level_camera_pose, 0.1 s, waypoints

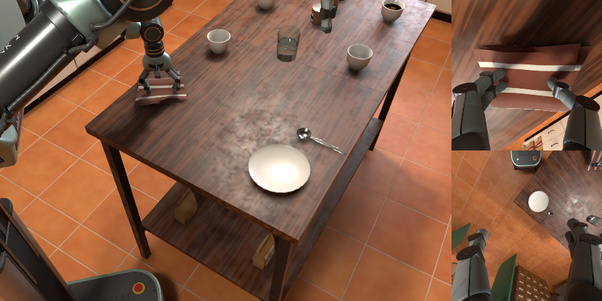R 134 360 636, 0 100 0, -21 0 98, 126, tips 0 -75 146, 12 74 147, -12 74 147. L -225 931 1074, 1 100 0, -100 1 -9, 69, tips 0 44 145, 12 -44 147, -12 -42 146. Camera 951, -1 76 65, 100 1 0
R533590409500600500479500598126t500500500i500500500m500500500 L444733519501600500400501491069t500500500i500500500m500500500

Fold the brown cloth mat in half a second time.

L442734520500600499400500499068t500501500i500504500
